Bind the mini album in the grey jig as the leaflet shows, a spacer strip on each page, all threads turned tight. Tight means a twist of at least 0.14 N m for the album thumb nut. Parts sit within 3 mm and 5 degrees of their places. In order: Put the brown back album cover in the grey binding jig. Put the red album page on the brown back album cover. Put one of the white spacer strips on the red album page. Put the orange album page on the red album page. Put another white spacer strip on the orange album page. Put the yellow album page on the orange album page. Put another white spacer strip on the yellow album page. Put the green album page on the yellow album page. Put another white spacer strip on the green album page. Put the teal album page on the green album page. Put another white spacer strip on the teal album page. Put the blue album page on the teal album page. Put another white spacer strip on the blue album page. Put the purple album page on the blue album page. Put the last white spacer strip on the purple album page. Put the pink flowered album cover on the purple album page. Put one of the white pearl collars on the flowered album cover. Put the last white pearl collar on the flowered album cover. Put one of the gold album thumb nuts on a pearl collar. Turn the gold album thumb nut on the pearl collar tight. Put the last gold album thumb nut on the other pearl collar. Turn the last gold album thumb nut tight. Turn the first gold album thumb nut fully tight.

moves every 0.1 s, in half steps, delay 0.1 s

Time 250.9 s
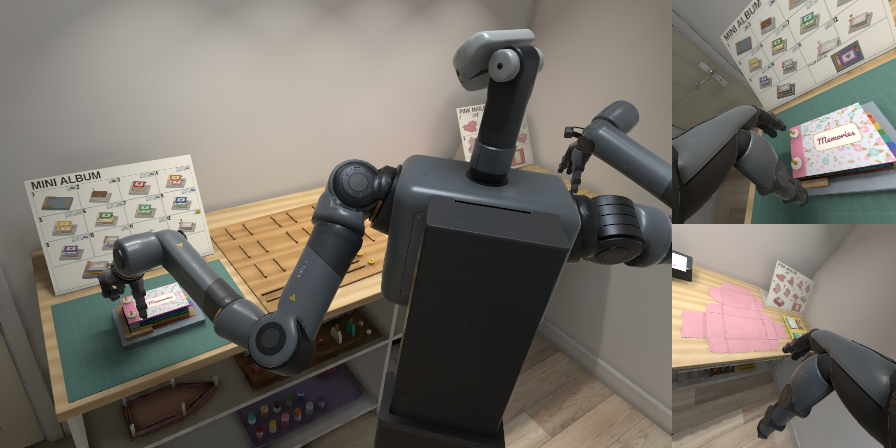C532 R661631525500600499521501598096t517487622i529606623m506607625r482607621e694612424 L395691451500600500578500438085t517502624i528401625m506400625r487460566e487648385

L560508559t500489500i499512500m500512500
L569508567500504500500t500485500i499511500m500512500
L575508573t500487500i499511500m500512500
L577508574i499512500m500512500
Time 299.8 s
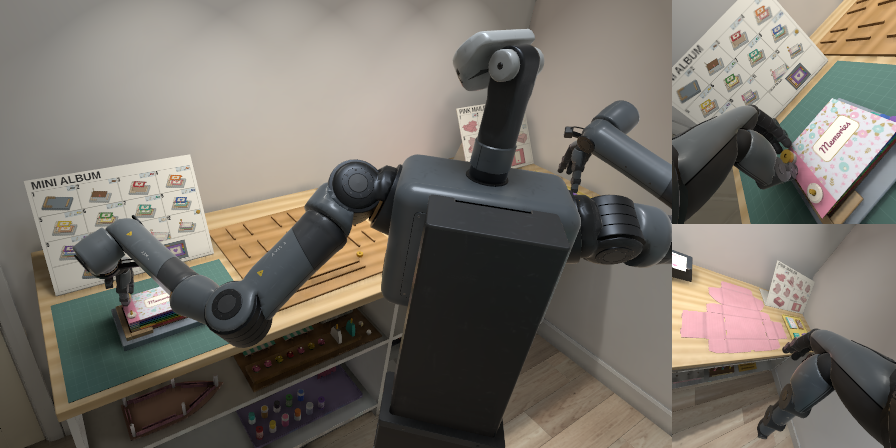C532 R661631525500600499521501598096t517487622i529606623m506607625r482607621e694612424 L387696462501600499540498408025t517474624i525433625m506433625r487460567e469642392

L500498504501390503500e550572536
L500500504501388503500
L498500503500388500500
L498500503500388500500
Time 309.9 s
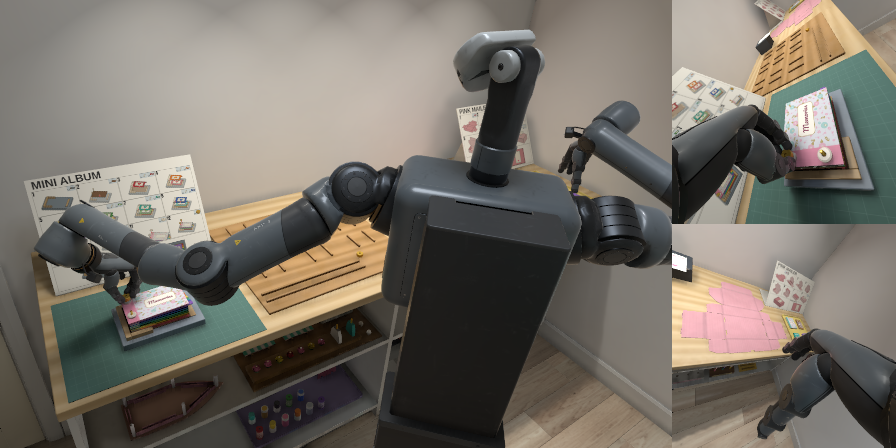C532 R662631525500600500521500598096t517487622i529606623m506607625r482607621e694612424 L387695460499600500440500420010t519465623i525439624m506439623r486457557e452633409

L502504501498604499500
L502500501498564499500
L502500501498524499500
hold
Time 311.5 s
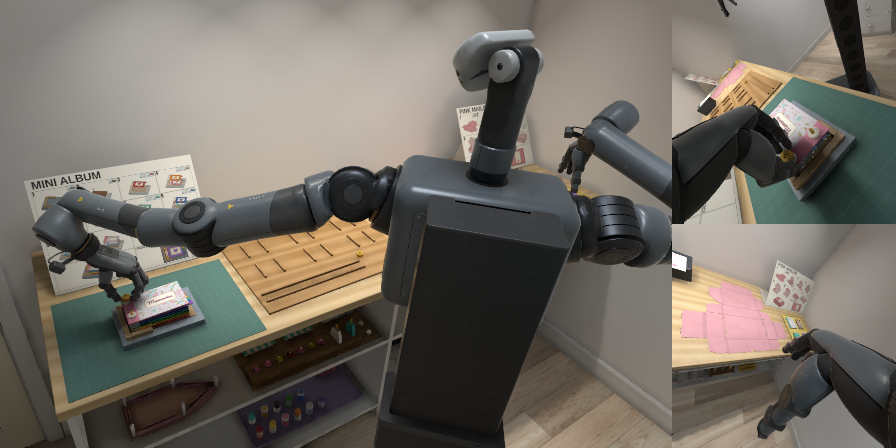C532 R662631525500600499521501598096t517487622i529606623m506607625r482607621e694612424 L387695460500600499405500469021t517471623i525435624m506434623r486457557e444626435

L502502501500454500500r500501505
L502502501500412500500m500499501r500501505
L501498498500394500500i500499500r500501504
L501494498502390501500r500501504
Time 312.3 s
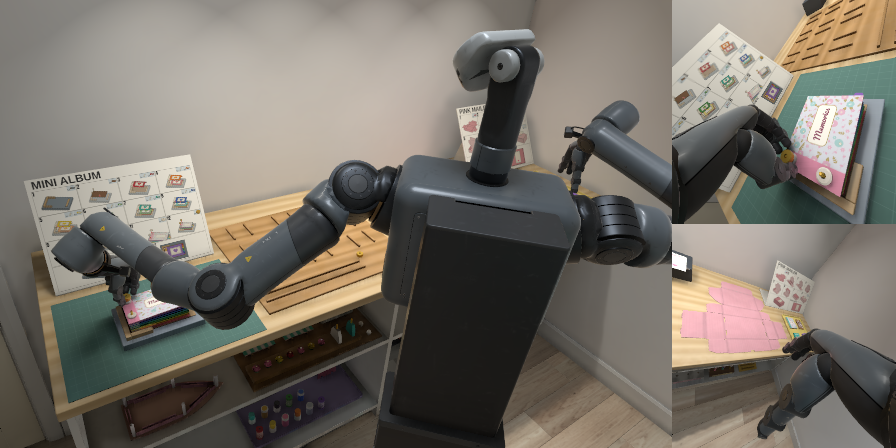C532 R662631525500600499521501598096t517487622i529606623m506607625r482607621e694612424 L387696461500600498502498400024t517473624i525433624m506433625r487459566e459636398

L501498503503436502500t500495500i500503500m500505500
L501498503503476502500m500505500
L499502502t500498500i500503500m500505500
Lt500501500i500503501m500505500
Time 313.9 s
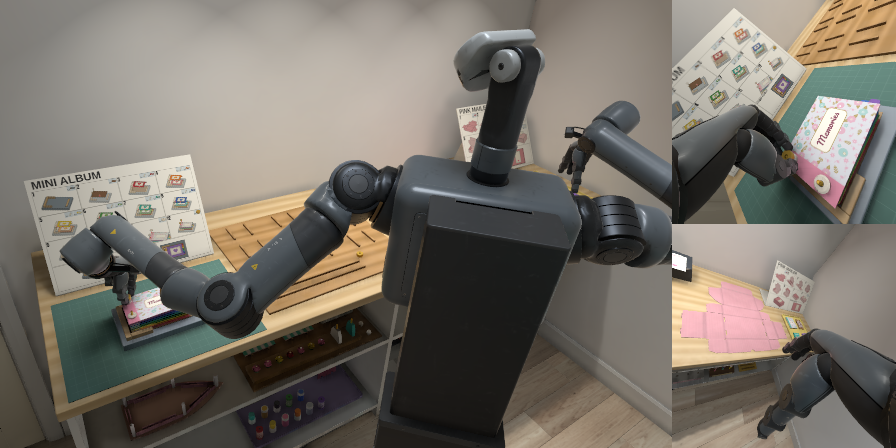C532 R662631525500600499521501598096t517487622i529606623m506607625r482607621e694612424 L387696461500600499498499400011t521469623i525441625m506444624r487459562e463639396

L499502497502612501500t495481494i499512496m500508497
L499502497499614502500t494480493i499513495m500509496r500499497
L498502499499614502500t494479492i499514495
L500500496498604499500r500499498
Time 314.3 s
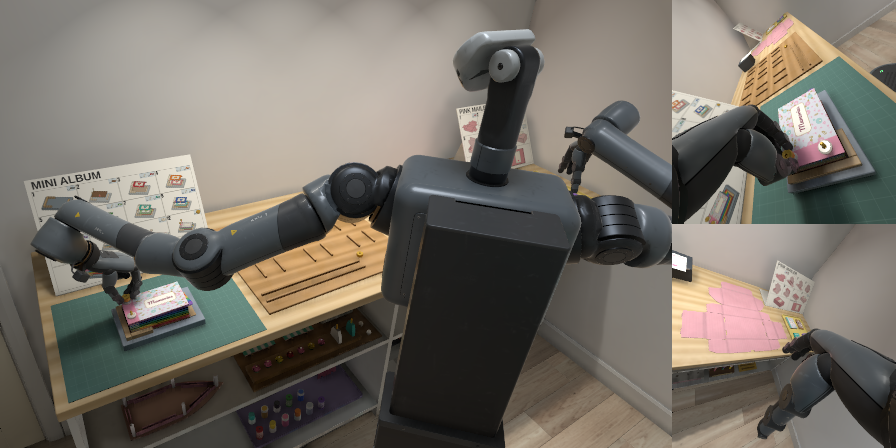C532 R661631525500600499521501598096t517487622i529606623m506607625r482607621e694612424 L387696461500600501424500435009t521469623i525440625m506446623r487459559e448631417

L500498496498564499500t495479492i499515494m500506497r500499498
hold
L500500496499504502500
hold
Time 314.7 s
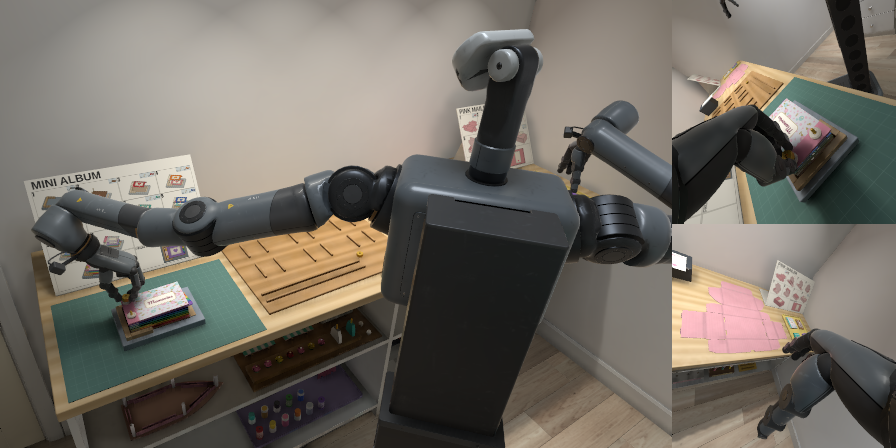C532 R661631526500600499521501598096t517487622i529606623m506607625r482607621e694612424 L387695461501600500405501469010t518469623i525441625m506445624r486458557e444626435

hold
hold
hold
hold
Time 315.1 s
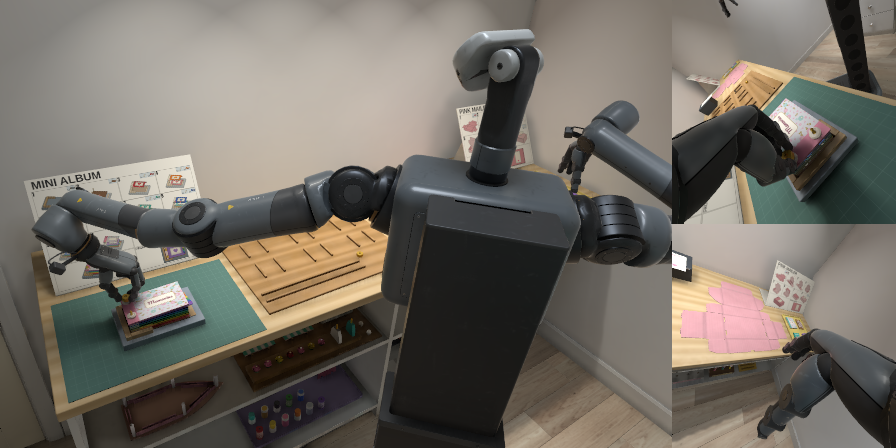C532 R662631526500600499521501598096t517487622i529606623m506607625r482607621e694612424 L387695461500600500405500469010t518469623i525441625m506444624r486458556e444626434

hold
Lt496479492
hold
Lt497482494i499512496m500507497
Lt499492498i500505499m500503499
Lt501500500i500499500m500500499
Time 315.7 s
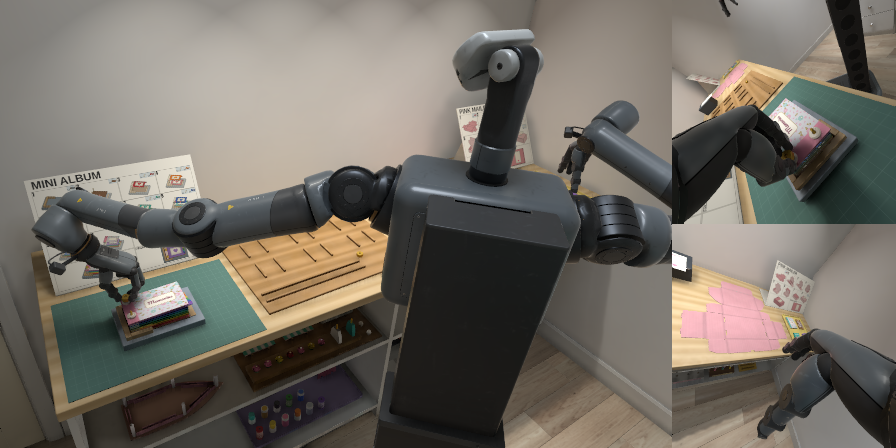C532 R662631526500600499521501598096t517487622i529606623m506607625r482607621e694612424 L387695461500600500405500468010t518469623i525440625m506444624r486458556e444626434

Lt501501500m500499500
Lt500501500i500499500m500498500
Lt499502499i500498499m500497500
Lt499504499i500495499m500494500r500500501
Lt499507500i501491499m500488500r500501505
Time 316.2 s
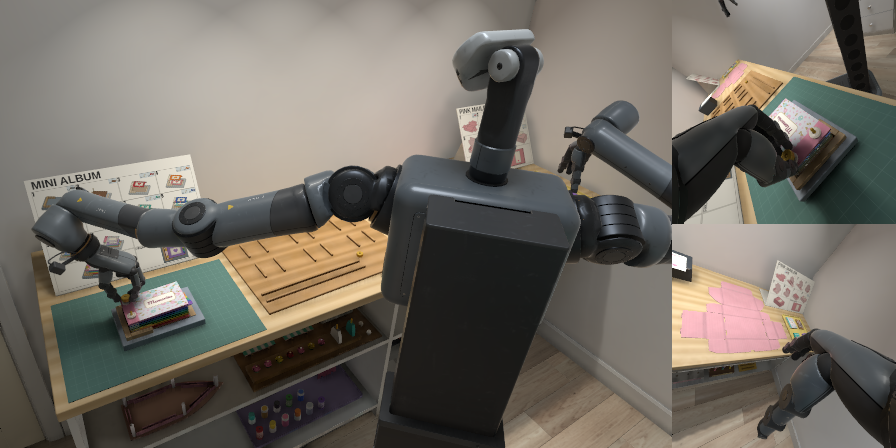C532 R661631526500600499521501598096t517487622i529606623m506607625r482607621e694612424 L387695460500600500405500469015t519471623i525438625m506442624r486458556e444626434

Lt499505500i501494500m500487500
Lt499501500m500493500r500501505
Lt499499500m500499500r500501505
Li500501500r500501505
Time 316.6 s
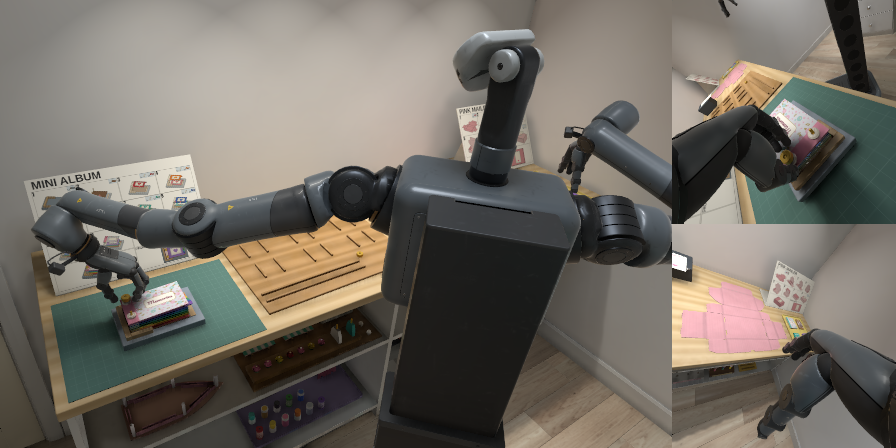C532 R661631525500600499521501598096t517487622i529606623m506607625r482607621e694612424 L387695460500600500405500469030t517476623i526431624m506429624r487459562e444626434

hold
hold
L503484502
L511470509t500503500i500497500m500498500e500492458
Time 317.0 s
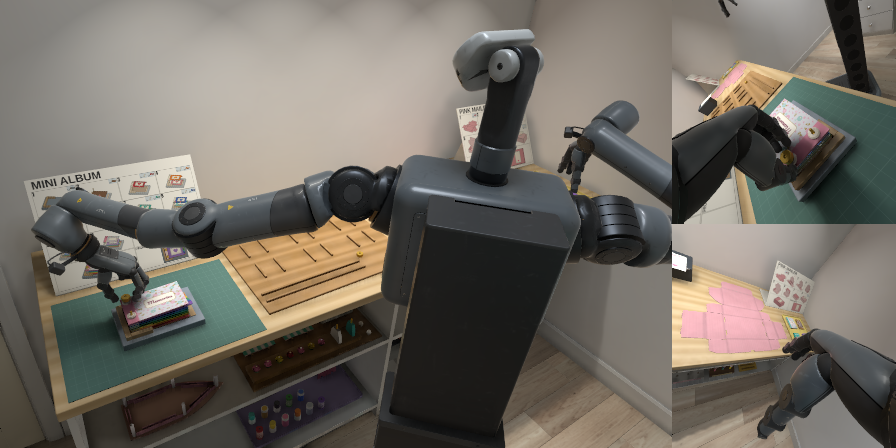C532 R661631525500600499521501598096t517487622i529606623m506607625r482607621e694612424 L387695460500600500405500469028t517476623i525432624m506431624r487460566e444626434

L531470522499490502500e503486424
L554478534498476499500e513494407
L575490542499468497500e524508409
L583500552501464498500e535530421
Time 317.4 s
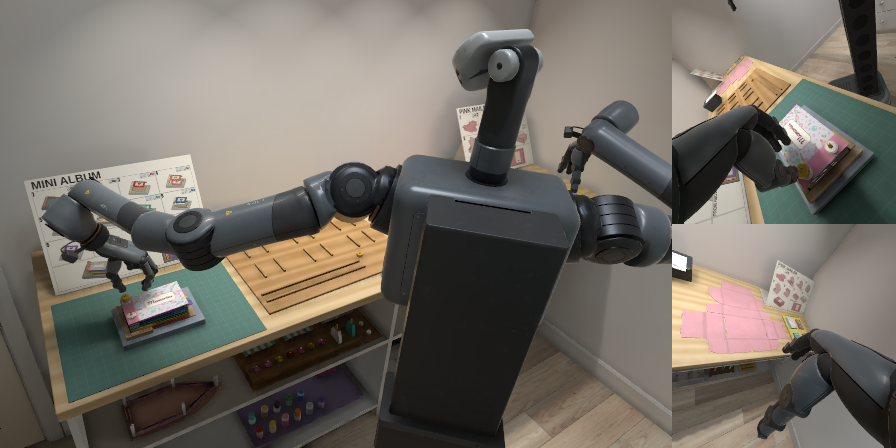C532 R661631525500600499521501598096t517487622i529606623m506607625r482607621e694612424 L393690465499600499408499461033t517478623i526429624m506429624r487460566e445625420

L585504556502462501500e541540431
L587506557502462501500e539534442
L587508557501462498500e534524453
L587510557501462498500
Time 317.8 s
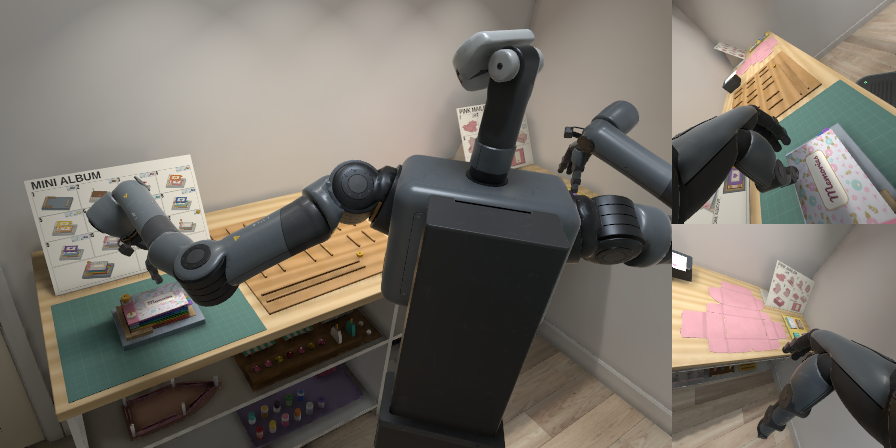C532 R662631525500600499521501598096t517487622i529606623m506607625r482607621e694612424 L414690479499600499424499435033t517479623i526429624m506429624r487460566e455632402

L587510557501462498500
L586510558501462498500e535530475
L584512557502462501500e533532481
L584512557502464501500e527528486
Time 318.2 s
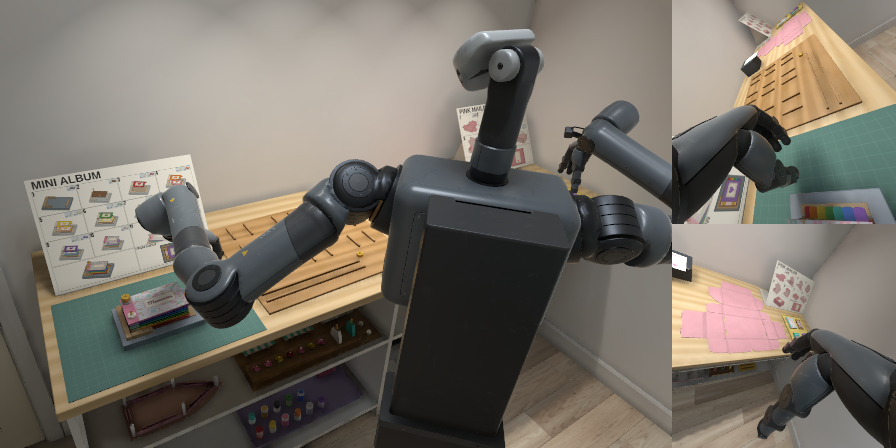C532 R662631525500600499521501598096t517487622i529606623m506607625r482607621e694612424 L430692490500600499443499418033t517479623i526429624m506429624r487460566e460636397

L585510556500464500500e524526491
L587510554501462498500
L588510552503462499500
L589510551502462501500
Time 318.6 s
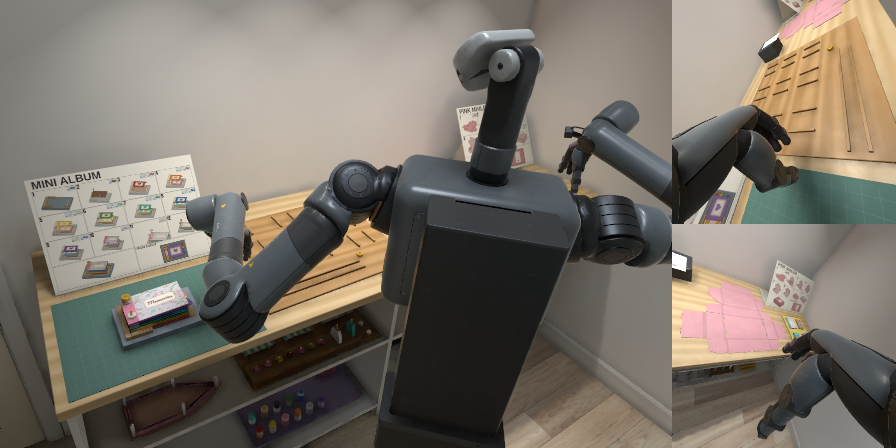C532 R662631525500600499521501598096t517487622i529606623m506607625r482607621e694612424 L449694502500600499467499406033t517479623i526429624m506429624r487460566e465642396

L587510550500462500500e539560524
L585510548500462500500e548568532
L587510550500462500500e555570541
L588510548502462501500e559566549
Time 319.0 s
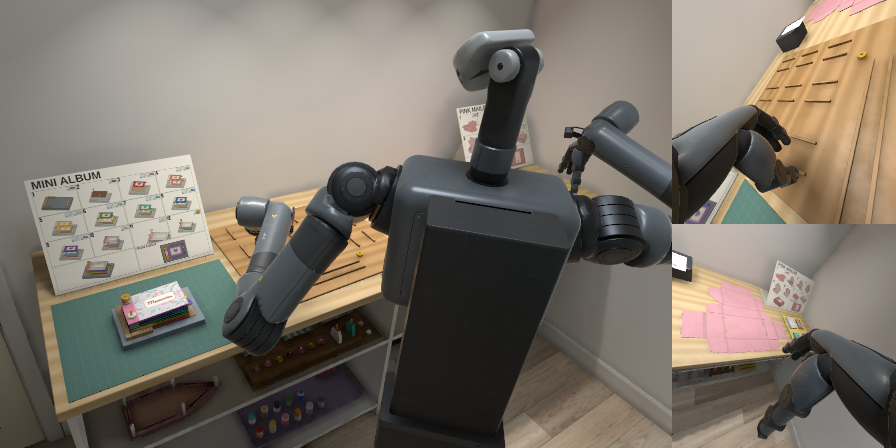C532 R662631525500600499521501598096t517487622i529606623m506607625r482607621e694612424 L469696514500600499495499400033t517479623i526429624m506429624r487460566e474654401

L587510545501462503500e564564552
L588510543499462502500e567556558
L591510543500462500500e572550559
L592510541500464500500e552536561
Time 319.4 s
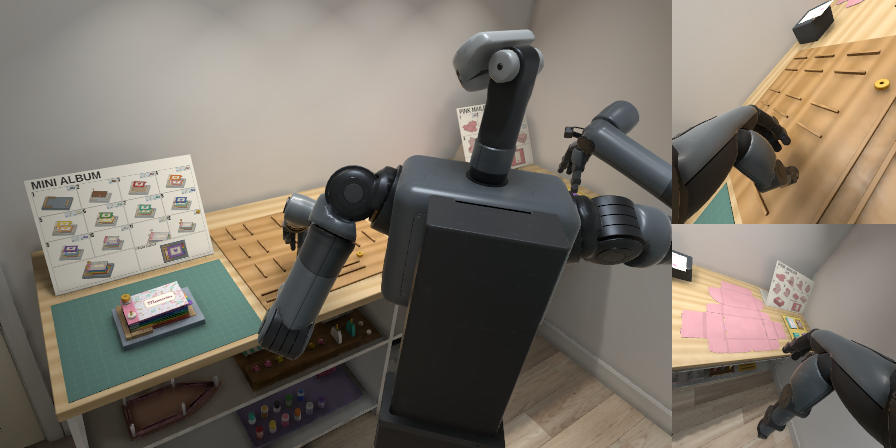C532 R662631525500600499521501598096t517487622i529606623m506607625r482607621e694612424 L489698524500600500523500403033t517479623i526429624m506429624r487460566e487668412

L593510537500464500500e532526565
L593510537500462500500e523520573
L594510538500462500500e524516583
L593510537500464500500e531512586
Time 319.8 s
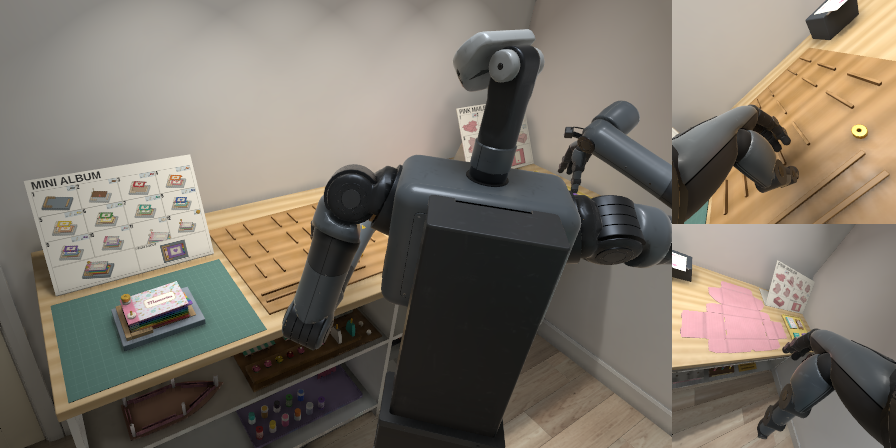C532 R662631525500600499521501598096t517487622i529606623m506607625r482607621e694612424 L510700533500600500549500413033t517479623i526429624m506429624r487460566e496674427

L584508531500464500500e534508582
L571506526500464500500e528502579
L551504520500464500500e527498566
L534502514500466500500e536498548
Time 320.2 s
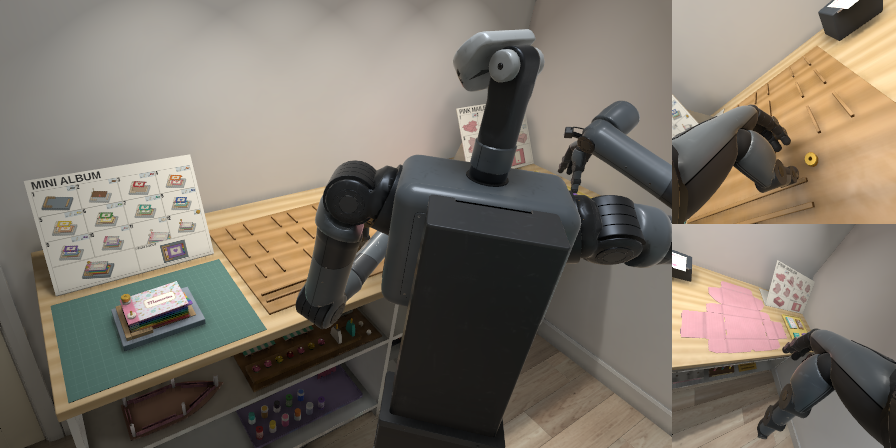C532 R662631526500600499521501598096t517487622i529606623m506607625r482607621e694612424 L528701540500600500571500429033t517479623i526429624m506429624r487460566e503676445

L517502506498478499500e527498524
hold
hold
hold
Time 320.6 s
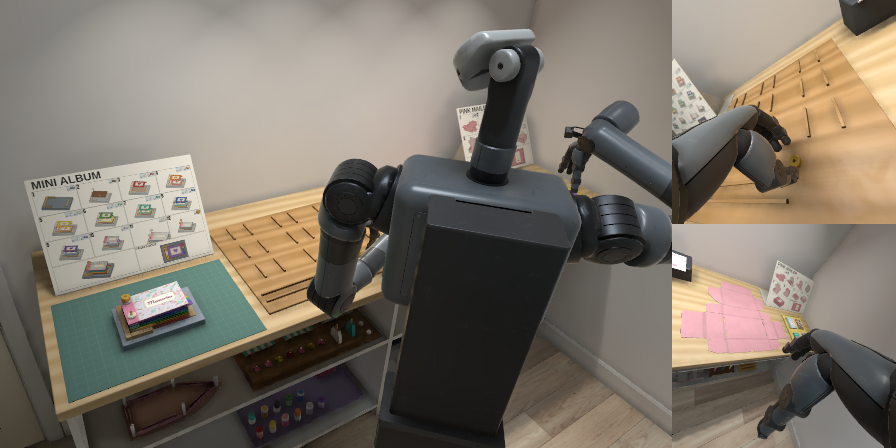C532 R662631526500600499521501598096t517487622i529606623m506607625r482607621e694612424 L533701542500600500582500442033t517479623i526429624m506429624r487460566e508676452

hold
L500500500
L500500500
hold
hold
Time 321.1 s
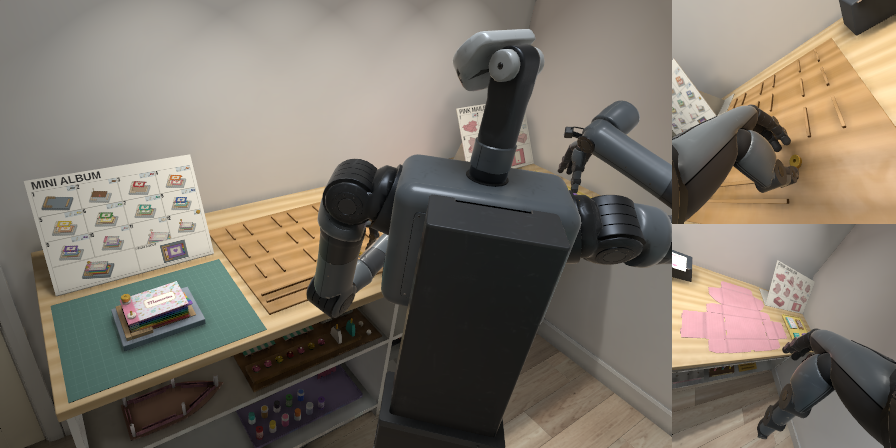C532 R662631525500600499521501598096t517487622i529606623m506607625r482607621e694612424 L533701542500600500582500442033t517479623i526429624m506429624r487460566e508676452

L500508500
L500518500
L501526498
L501530498
L500522500
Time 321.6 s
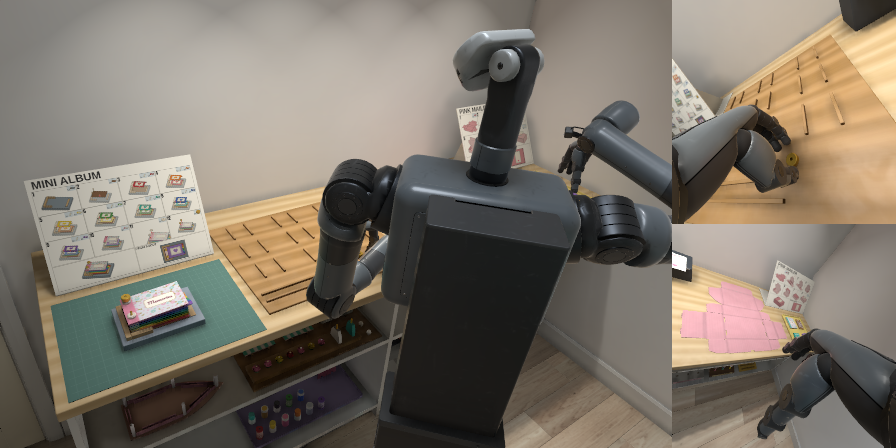C532 R662631525500600499521501598096t517487622i529606623m506607625r482607621e694612424 L533705542500600500582500442033t517479623i526429624m506429624r487460566e507676451

L500514500
hold
hold
Lt500497500i500501500m500502500
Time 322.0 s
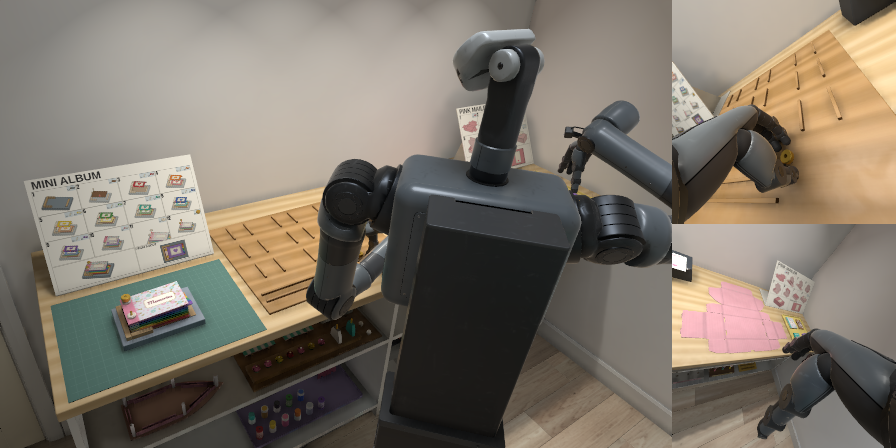C532 R662631525500600499521501598096t517487622i529606623m506607625r482607621e694612424 L533708542500600500582500442033t517479623i526429624m506429624r487460566e507676450

Lt500495500i500504500m500504500
hold
Lt500496500m500504500
Lt500497500i500504500m500504500
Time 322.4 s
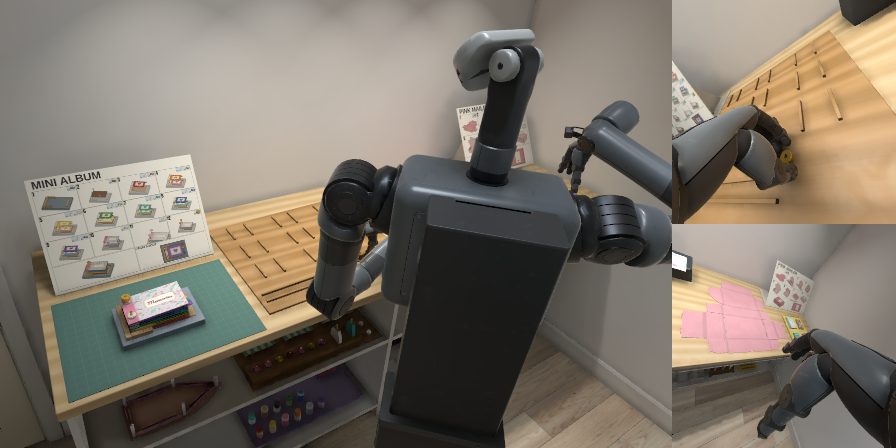C532 R662631525500600499521501598096t517487622i529606623m506607625r482607621e694612424 L533708542500600500582500442026t517474623i526431624m506432624r487460566e507676450

Lt500497500i500504500m500504500
Lt500497500i500504500m500504500
Lt500497500i500505500m500504500
Lt500497500i500505500m500504500
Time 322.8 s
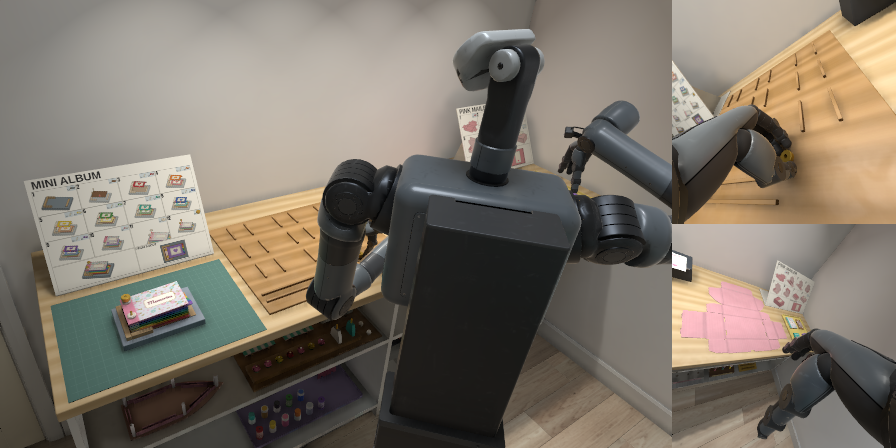C532 R662631525500600499521501598096t517487622i529606623m506607625r482607621e694612424 L533708542500600500582500442019t517471623i525434625m506437624r487460566e507676450

Lt500497500i500505500m500504500
Lt500501500i499505500m500499500
Lt500502500i499506500
Li499506500
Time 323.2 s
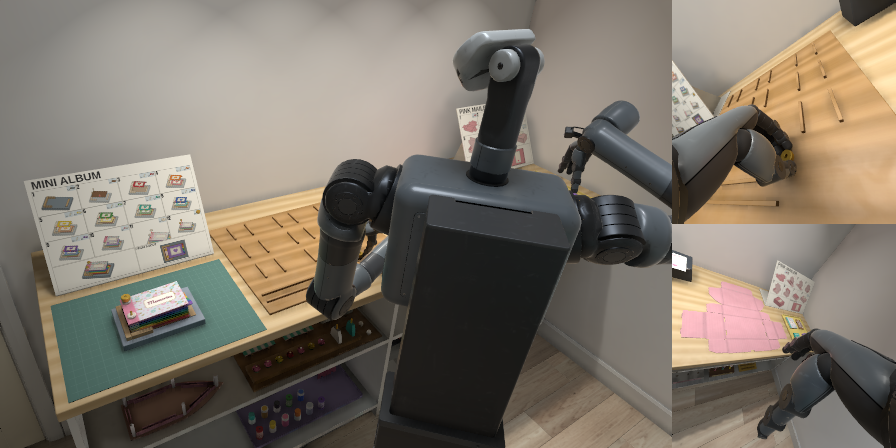C532 R662631525500600499521501598096t517487622i529606623m506607625r482607621e694612424 L533708542500600500582500442016t517470624i525438625m506439624r487460566e507676450

Lt500496500i500502499m500502500
Lt501491498i500502498m500504499r500500498
Lt501487497i500504498m500506498r500500497
hold
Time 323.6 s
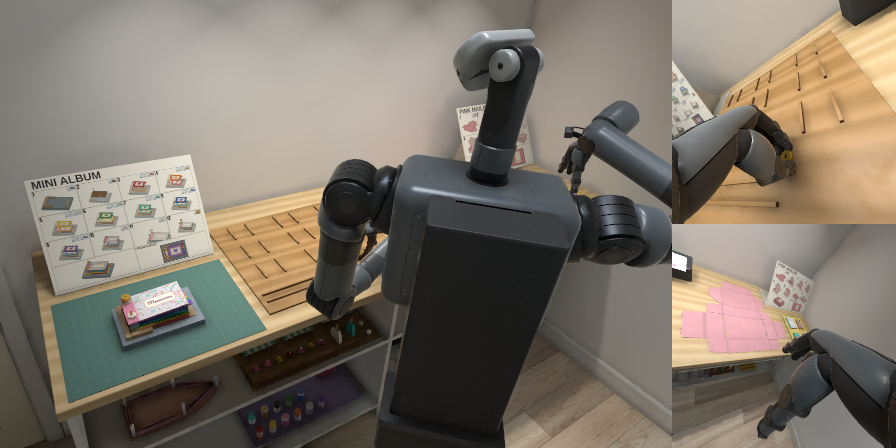C532 R662631525500600499521501598096t517487622i529606623m506607625r482607621e694612424 L533708542500600500582500442013t517469623i525440625m506440624r487460565e507676450

Li500506498r500500497
Lr500500497
hold
Lr500500497
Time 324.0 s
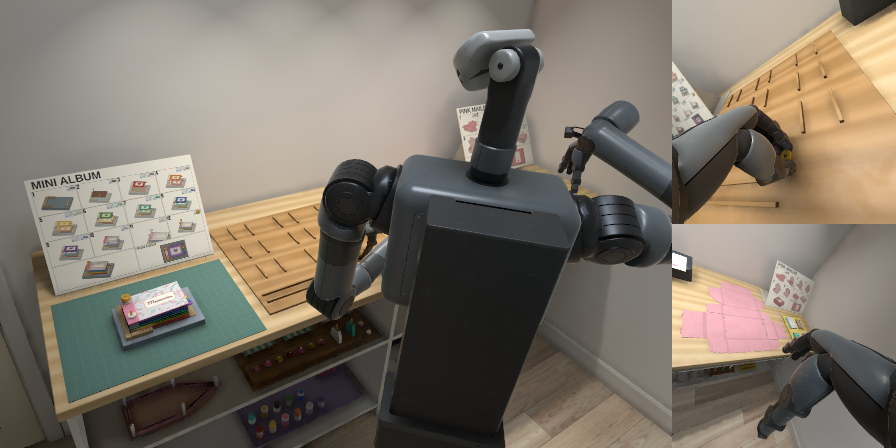C532 R662631525500600499521501598096t517487622i529606623m506607625r482607621e694612424 L533708542500600500582500442012t517469623i525440624m506440624r487460561e507676450

L500500500
L497492498
L492478495r500499498
L481462488500496500500
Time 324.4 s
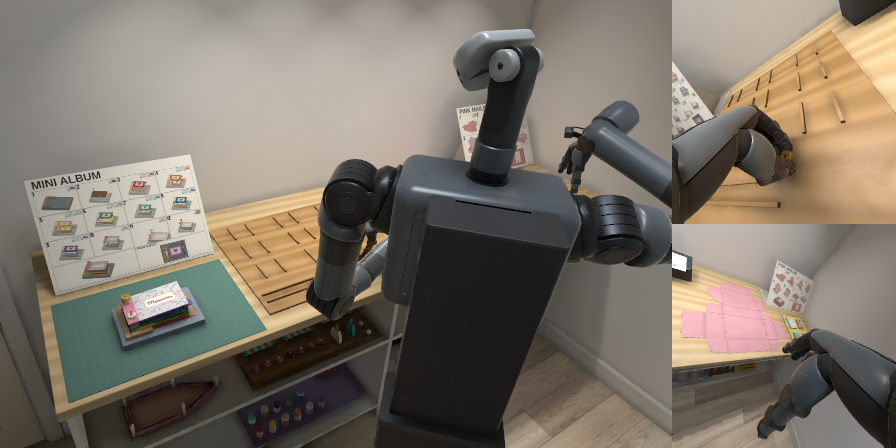C532 R662631526500600499521501598096t517487622i529606623m506607625r482607621e694612424 L533707541500600500582500442012t516469623i525440624m506440624r487460559e507676450

L469448478500490500500
L452438468500480500500r500499499
L436434463500472500500
L418448470499470502500e482500491
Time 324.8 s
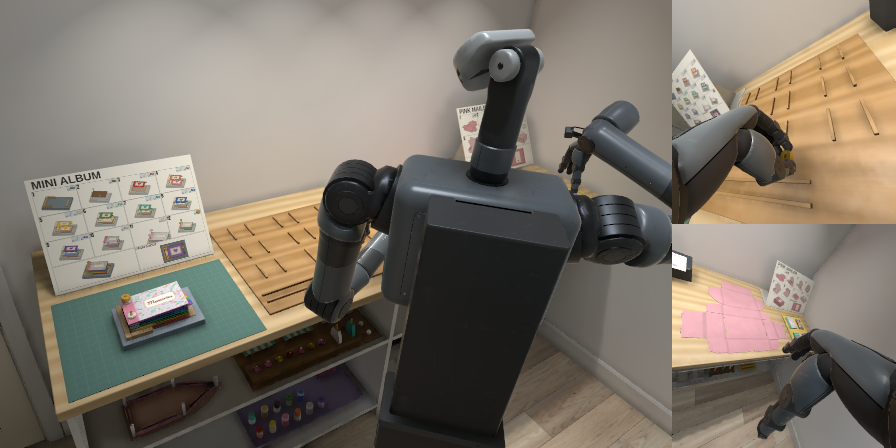C532 R662631525500600499521501598096t517487622i529606623m506607625r482607621e694612424 L524695536501600500587500451012t516469623i525440624m506440624r487458557e506676448

L402468484499470502500e474498496
L394484495499468502500
L393494502499468502500
L394498504499470502500
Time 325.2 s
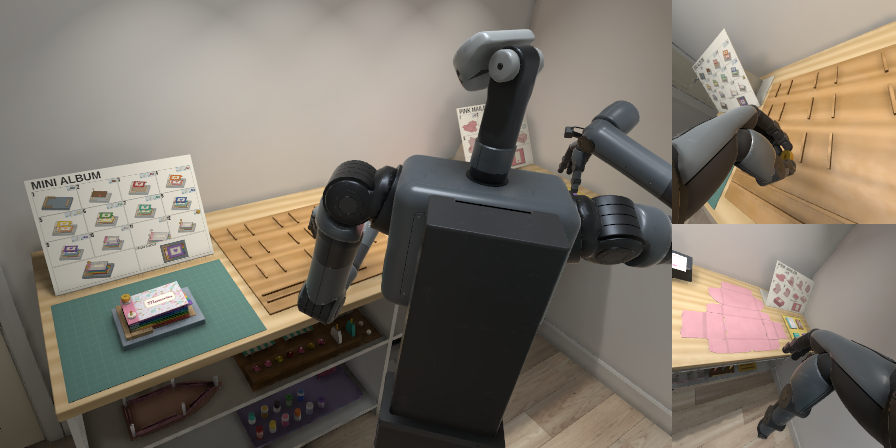C532 R661631525500600499521501598096t517487622i529606623m506607625r482607621e694612424 L503689533500600500596500473012t516469623i525440624m506440624r487458557e502676446

L393498506502468501500
L392498503502468501500
L392498499499470502500e489496517
L395500487499470502500e498498511
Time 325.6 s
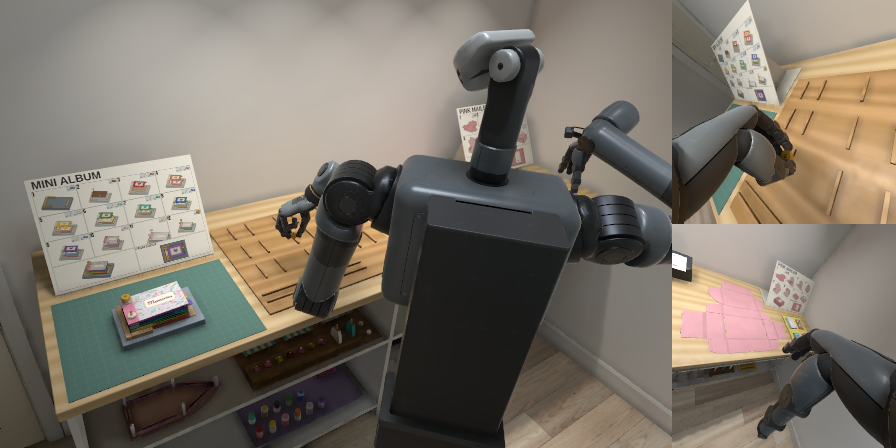C532 R662631525500600499521501598096t517487622i529606623m506607625r482607621e694612424 L479689534501600500600499497012t516469623i525440624m506440624r487458557e499675448

L400500471501468503500
L404498454501468503500
L408498443502468501500
L410498439502470501500e500502488
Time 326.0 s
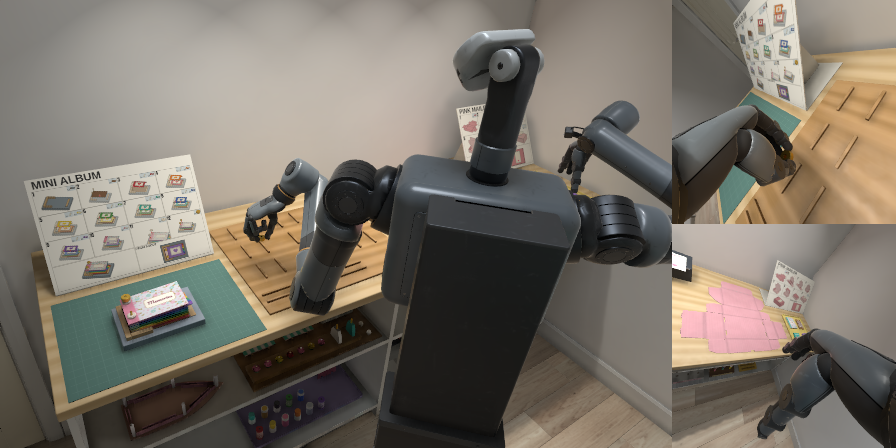C532 R662631526500600499521501598096t517487622i529606623m506607625r482607621e694612424 L457689526500600500598500521012t516469623i525440624m506440624r487458557e497674449

L413498439499470502500t502490497i500504499m500505498r500499499e500502493
L419500433499470502500
L423498426499468502500
L430498419499468502500
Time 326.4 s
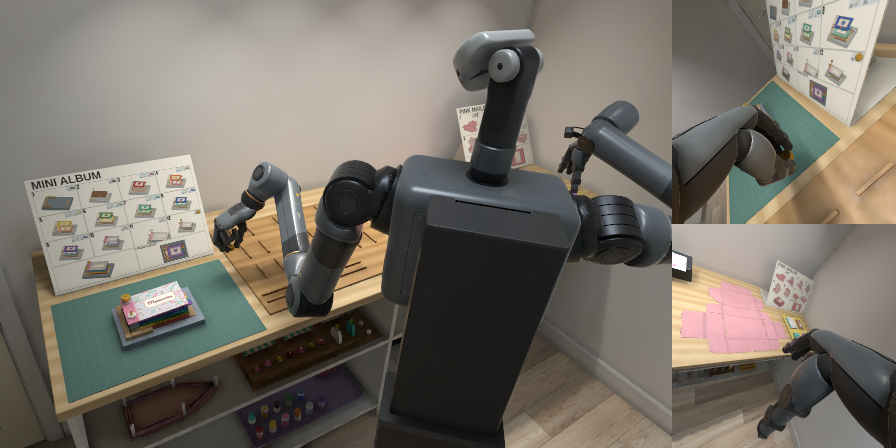C532 R662631526500600499521501598096t517487622i529606623m506607625r482607621e694612424 L438689512500600500590500543012t517468623i525440625m506440624r486457556e495675446

L436498413499470502500
L440500411500470500500
L442498412500468500500
L442498412499468502500
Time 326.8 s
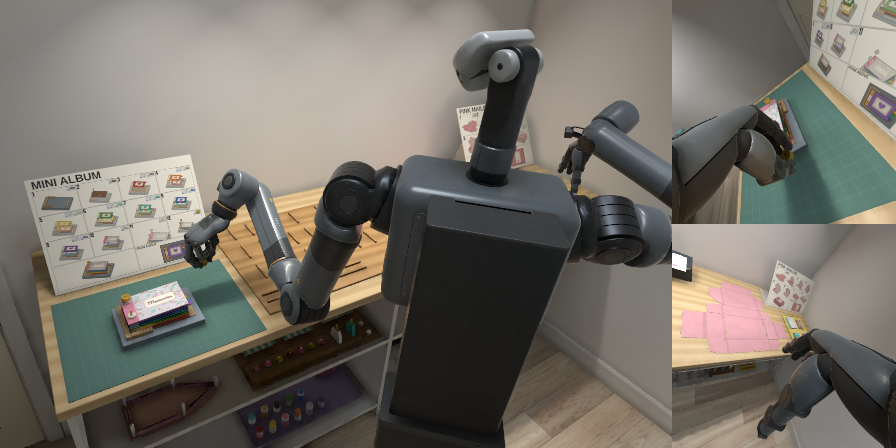C532 R662631525500600499521501598096t517487622i529606623m506607625r482607621e694612424 L424689493501600500578499563012t517468623i525439625m506440624r486457556e493674441

L440498411499470502500
L440498411499470502500e494498501
L439498408499468502500e498498518
L440500411499468502500e497498531
